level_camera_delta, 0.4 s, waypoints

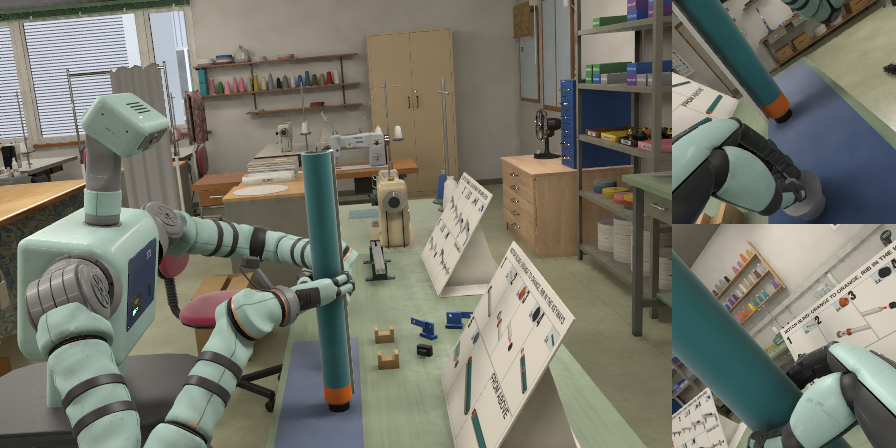R -42 347 1170, 19 3 98, 98 0 -19, 43, tips 13 10 104, 17 65 105, 4 66 106. L -55 552 1359, -19 96 -20, -21 16 97, 3, tips 13 -31 105, 17 -47 105, 3 -47 105. Base. Camera 599, -2 21 98, 100 8 0

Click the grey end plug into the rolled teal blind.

R500500500500500500485t501526495i500483497m500490497 L501501501500500500497t502485495i499510496m501505498 B500500500
